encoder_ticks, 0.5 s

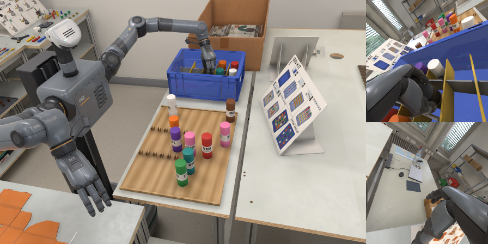R joints 77 119 -58 96 -85 78 -150, 481 -479 1228, -1 1 -100, 87 -49 -1, 96, tips 17 -13 122, 29 106 123, 6 107 125, -18 107 121. L joints 53 108 -67 76 147 -69 -73, 467 587 1016, 0 -2 -100, -70 71 -1, 40, tips 17 -17 124, 26 -74 125, 6 -73 124, -13 -42 57. Torso joints 652. Camera 957 -864 1895, -33 70 -63, 93 36 -8
2929,3401,1388,3144,1076,2933,347,96,17,-13,122,29,106,123,6,107,125,-18,107,121,2656,3272,1286,2908,3719,1268,1215,40,17,-17,124,26,-74,125,6,-73,124,-13,-42,57,652

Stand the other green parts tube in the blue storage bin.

2929,3401,1388,3144,1076,2933,347,96,17,-13,122,29,106,124,6,107,125,-18,107,121,2656,3272,1286,2909,3719,1268,1215,55,17,-10,124,27,-82,124,6,-83,125,-13,-41,62,652
